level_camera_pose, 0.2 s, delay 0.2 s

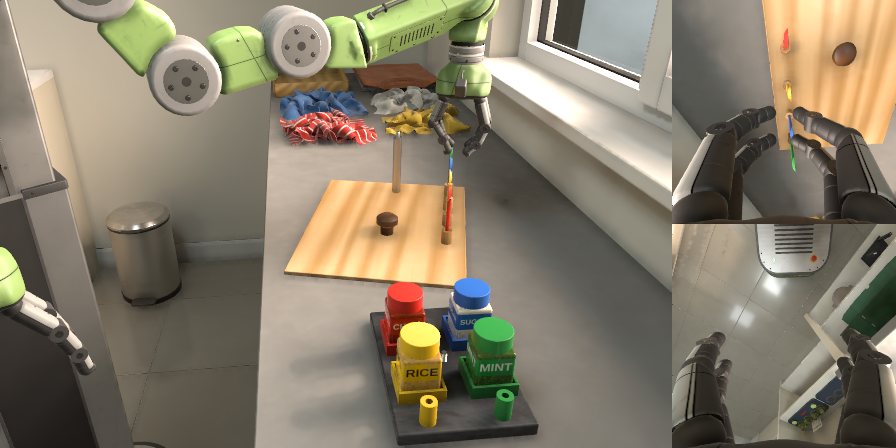R -324 370 400, 0 100 0, 76 0 65, 126, tips 18 -74 147, 18 74 147, -18 74 147, -18 -74 147. L 216 348 989, -1 100 0, -96 -1 29, 18, tips 18 17 147, 18 -17 147, -18 -17 147, -18 17 146. Base. Camera 508, -1 46 89, 100 2 0
R419593350500600500576500565126t500500500i500500500m500500500r500500500 L554587497499600500404499529018t500500500i500500500m500500500r500500500 B500500500

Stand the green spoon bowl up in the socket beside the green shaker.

R419593349500600500576500565126 L554587496499600500404499529018 B495513502
